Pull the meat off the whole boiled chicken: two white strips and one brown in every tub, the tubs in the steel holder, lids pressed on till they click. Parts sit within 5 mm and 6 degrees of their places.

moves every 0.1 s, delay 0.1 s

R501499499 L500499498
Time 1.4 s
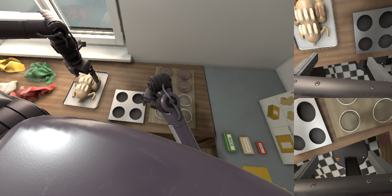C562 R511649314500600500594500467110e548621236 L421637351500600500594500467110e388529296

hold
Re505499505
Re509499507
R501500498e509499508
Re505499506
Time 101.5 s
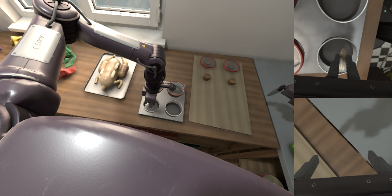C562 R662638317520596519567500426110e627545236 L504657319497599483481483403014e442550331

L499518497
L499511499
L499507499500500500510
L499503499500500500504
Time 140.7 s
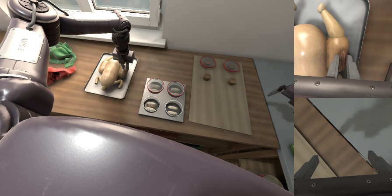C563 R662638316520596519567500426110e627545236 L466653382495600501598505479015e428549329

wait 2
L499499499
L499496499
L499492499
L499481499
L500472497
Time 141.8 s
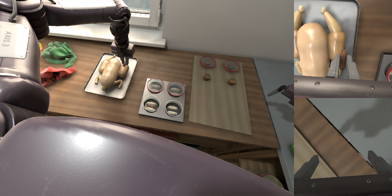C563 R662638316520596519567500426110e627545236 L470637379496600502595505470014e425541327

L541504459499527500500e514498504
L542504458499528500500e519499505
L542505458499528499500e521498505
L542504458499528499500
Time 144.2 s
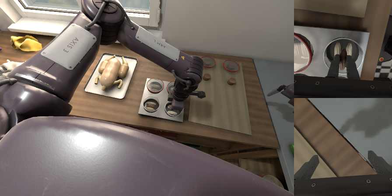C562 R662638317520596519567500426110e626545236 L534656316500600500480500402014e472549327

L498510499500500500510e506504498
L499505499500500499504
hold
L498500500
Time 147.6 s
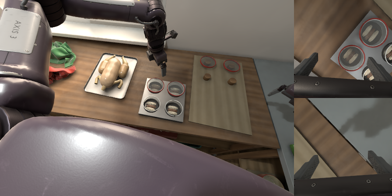C563 R662638316520596519567500426110e627545236 L515628363516599507539500408110e439536330

hold
hold
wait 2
L498500498
hold
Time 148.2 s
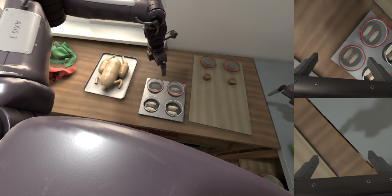C563 R662638316520596519567500426110e627545236 L515628364516599507539500408110e439536330

hold
L499499500500499500500
hold
L499499499 B500499503
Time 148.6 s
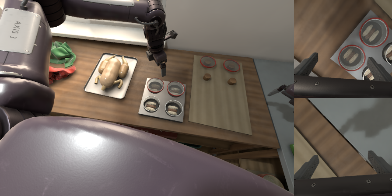C563 R662638316520596519567500426110e627545236 L514629364516599507540500408110e439536330

B499496511
B498491523
B498486536
B498481547
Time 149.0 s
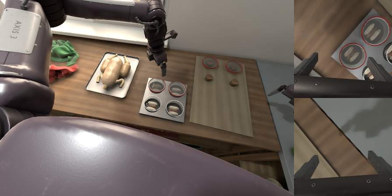C563 R662638316520596519567500426110e627545236 L515629363515599507540500408110e439536330

B497477556
B497475563
B497473569
B497471574
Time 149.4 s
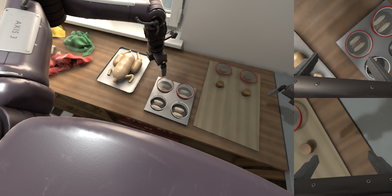C563 R662638317520596519567500426110e627545236 L515628363515599507540500408110e439536330

B496470576
B496470576
B497471574
B497472569
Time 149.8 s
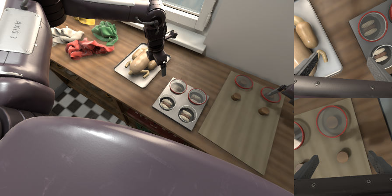C562 R662638317520596519567500426110e628545239 L515628364515599507540500408110e437536328

B497475563
B497478556
B498482546
B498486535
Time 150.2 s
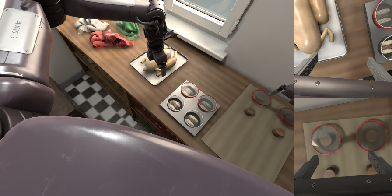C562 R662638317520596519567500426110e626545236 L514628364515599507540500408110e438536330

B499491523
B499496512
hold
hold
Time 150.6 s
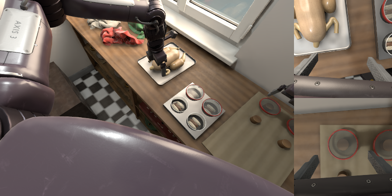C562 R662638317520596519567500426110e626545236 L514628364515599507540500408110e438536330

hold
hold
hold
R500505500
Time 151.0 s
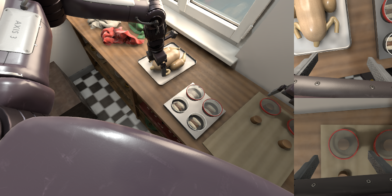C563 R662638317520596519567500426110e627545236 L515628363516599507540500408110e439536330

R502513502
R505524505
R507532506500499500500
R508533506
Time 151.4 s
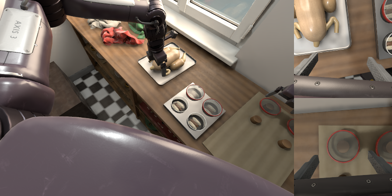C562 R664644318520596519567500426110e626547240 L515628364515599507540500408110e439536330

R507530505
R504523503
R502515502500500499480
R501506501
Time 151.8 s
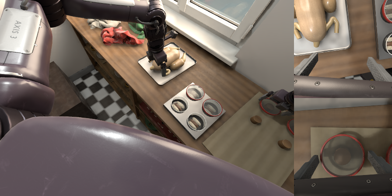C563 R667658320520596518568500426110e623555247 L514629363515599507540500408110e438536330

R499501500
R499499499
hold
hold
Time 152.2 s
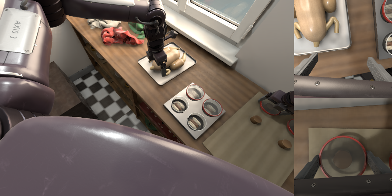C563 R667660321521596519568500426099e622557249 L514628363515599507540500408110e439536330

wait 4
R498498499
R498492499
R497483499
R490471499500498500500e504483494
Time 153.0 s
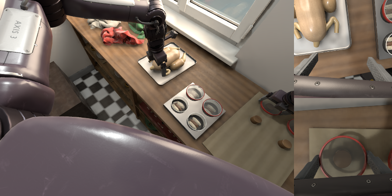C563 R667658321521596519567500426099e622556248 L514628363515599507540500408110e439536330

R480465499500496500500e506479489
R462475500500492500500e505484486
R446489500500489500500e504491487
R439496501500487500500e502495492
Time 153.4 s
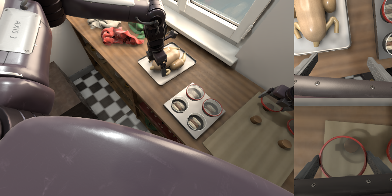C562 R652647321519596521575500434099e626547240 L514628363515599507540500408110e439536330

R438497501500487501500e501498497
R439498500499487501500e499497501
R439497500500487500500
R438497500500487500500
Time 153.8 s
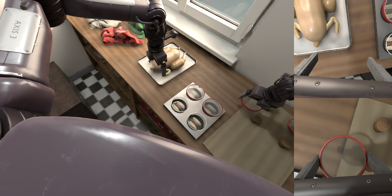C563 R626645321514596524587500451099e626545238 L515628363515599507540500408110e439536330

R438497500500487500500
R439497500500487500500e495499518
R439498500500487501500e493497521
R438497500500487501500e491499526
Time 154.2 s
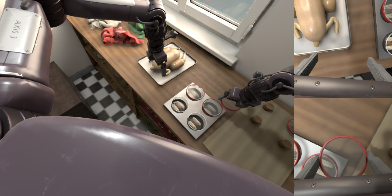C563 R602646321510596526594500466099e625546242 L515629364515599507540500408110e439536330

R439497500500487500500e488499529
R439497500500487500500
R439497499500487500500
R439497499500487500500
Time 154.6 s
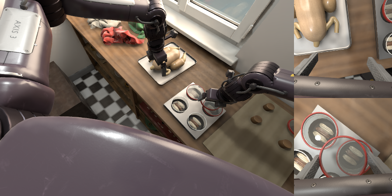C563 R576644321504596527599500486099e621544253 L515628363516599507540500408110e439536330

R440498500500487500500e476501536
R443500500500487500500e474502535
R450501501500488501500e476504530
R467506502500492501500e482505520
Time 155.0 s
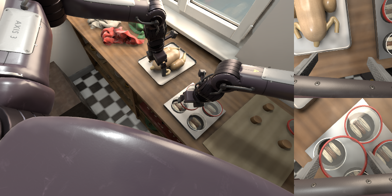C563 R550644322499596528600500505099e611546267 L515629363516599507540500408110e439536330

R485510502
R496507501
hold
hold
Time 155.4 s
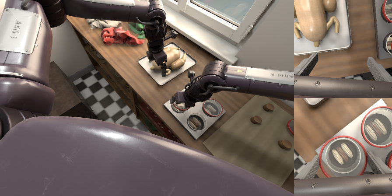C563 R544647323497596528599500510099e606548273 L515629363516599507540500408110e439536330

hold
R499499499
hold
R500503499
R499508500
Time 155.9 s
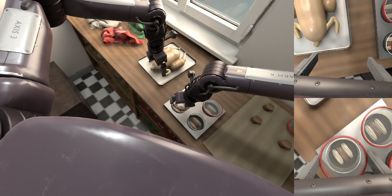C563 R544647323497596528600500510099e606548273 L515629363516599507540500408110e439536330

R499512500
R499514500
R500512499
R500508499
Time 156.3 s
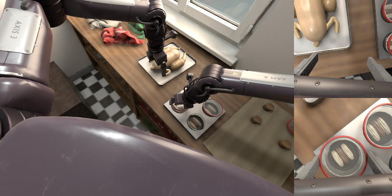C563 R544653323497596527599500510099e605552274 L515629363516599507540500408110e439536330

R501505499
R500505498
R500505498
R499505499
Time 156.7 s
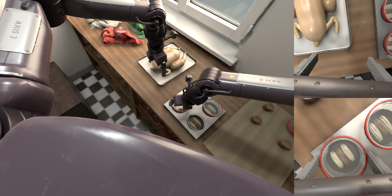C563 R544656323497596527600500510099e605553274 L515629363516599507540500408110e439536330

R500503499
hold
hold
R500506499
R500508499
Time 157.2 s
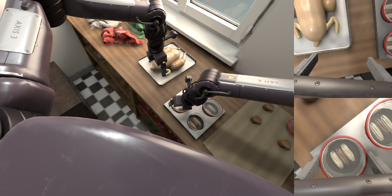C562 R544656323497596528600500510099e605554275 L515629364516599507540500408110e439536330

R500511499
R500513499
R500513499
R500512499
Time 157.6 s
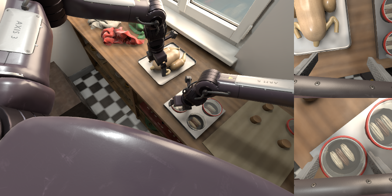C562 R544657324497596529599500510099e605554275 L515629364516599507540500408110e440536331

R500507499
R500501498e497499502
R500496498e497495502
R500492499
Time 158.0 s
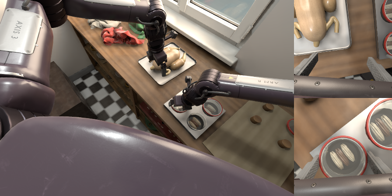C563 R544656323497596528599500510099e604553274 L515629364516599507540500408110e440536330

R499492498
R499495498
R500498499
hold
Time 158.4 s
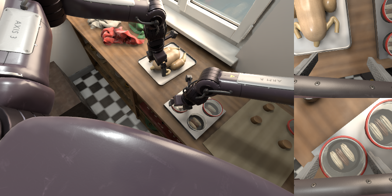C563 R544654323497596528600500510099e605552274 L515628363516599507540500408110e439536330

hold
hold
hold
R501499498
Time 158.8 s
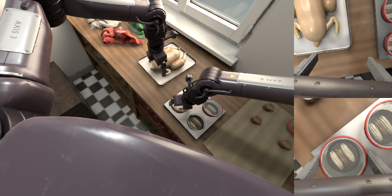C563 R544654323497596528600500510099e605552274 L515628363516599507540500408110e439536330

hold
hold
hold
R500503500
R500506499500500499511
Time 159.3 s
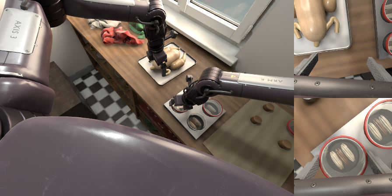C563 R544654323497596528600500510099e605552274 L515628363516599507540500408110e439536330

R499506499
R499505499500500500500
R500503499
hold
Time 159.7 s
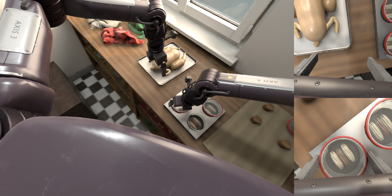C563 R544657323498596527600500510110e604554275 L515628363516599507540500408110e439536330

R500500499
hold
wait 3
R500498499
R500492499
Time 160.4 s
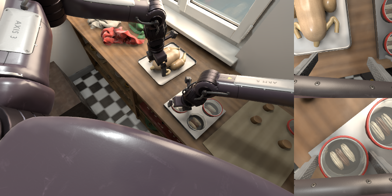C563 R544658323498596527600500510110e604554275 L515628363516599507540500408110e439536330

R500482499
R501468499
R505460497500501500500e507477494
R524468493500506500500e517480482
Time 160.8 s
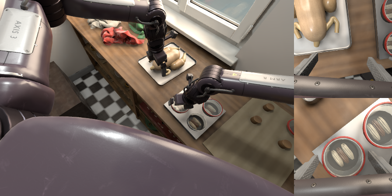C563 R544647323497596528600500510110e607547272 L515628363516599507540500408110e439536330

R545483489500511500500e527490469
R557494486500514500500e530495461
R560500484500514500500e528499458
R560502484500514500500e524501459
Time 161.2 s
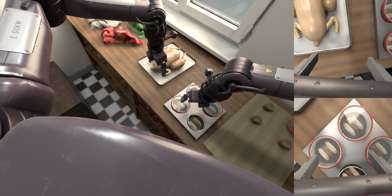C563 R564640318502596528600500493110e619543256 L515628363516599507540500408110e439536330

R559502485500514500500e520502459
R559501485500514500500e516501460
R559501485500515500500
R560501485500515499500
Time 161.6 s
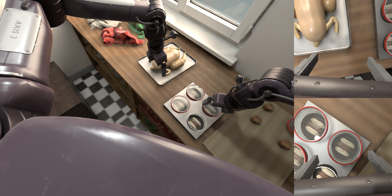C563 R590642312507596527596501472110e627544237 L515629363516599507540500408110e439536330

R559502484500514499500
R559502484500514500500
R559501485500514500500
R559501485500515499500e501501483
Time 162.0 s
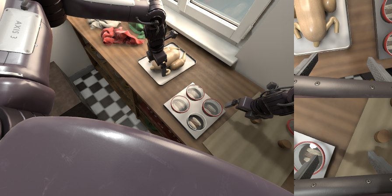C562 R617643306513596524587501452110e629547222 L515629364516599507540500408110e439536330

R558501485500515499500e500498488
R558500485500514500500
R558500485500514500500
R558501484500514499500
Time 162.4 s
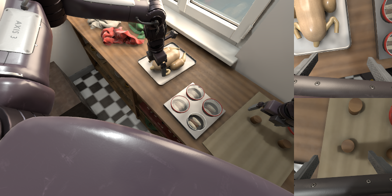C562 R640643300517596522577501436110e629547217 L515629364515599507540500408110e439536330

R558501484500514499500
R558501484500515500500
R557501485500514500500
R553504487500513499500e501500523
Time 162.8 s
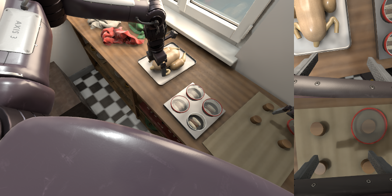C562 R666645294521596517561501420110e629548217 L514628364515599507540500408110e439536330

R546509489500512499500
R530512494500507499500
R513513499
R503507501
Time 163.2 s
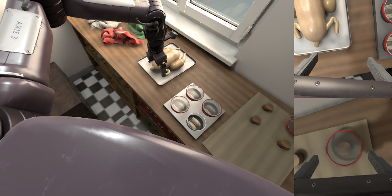C563 R686650289524596513547500412110e628551227 L514629364515599507540500408110e438536330

hold
hold
hold
hold
